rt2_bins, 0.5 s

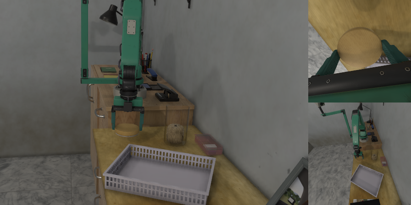R 426 -85 836, 0 0 -100, 20 98 0, 97. Camera 1659 -310 1314, -93 25 -28, 24 97 6

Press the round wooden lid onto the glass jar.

0 117 187 191 128 129 164 70
